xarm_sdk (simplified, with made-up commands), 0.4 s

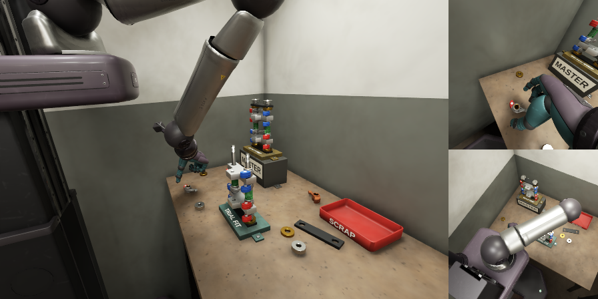R 267 163 75, -25 33 -91, 79 61 0, 50, tips 15 3 125, 15 91 125, 6 44 74, -10 40 66, -21 39 59. Base. Camera 165 -512 372, 33 89 -30, 93 -36 -6
arm.set_servo_cartesian([267.2, 162.9, 75.4, 179.7, -24.6, 127.5])
arm.set_gripper_position(440)
arm.move_thumb(15.2, 2.7, 124.6)
arm.move_index(14.6, 90.9, 125.4)
arm.move_middle(6.3, 43.8, 74.1)
arm.move_ring(-9.8, 39.9, 65.8)
arm.move_little(-21.5, 38.8, 59.4)
base.move(0.0, 0.0, 0.0)

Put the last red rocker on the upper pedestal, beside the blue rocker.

arm.set_servo_cartesian([259.1, 163.9, 51.7, 179.9, -32.9, 118.9])
arm.set_gripper_position(437)
arm.move_thumb(15.7, 2.0, 124.5)
arm.move_middle(6.3, 43.9, 74.1)
arm.move_ring(-9.8, 39.8, 65.7)
arm.move_little(-21.3, 38.8, 59.5)
base.move(-0.1, 0.0, 0.0)
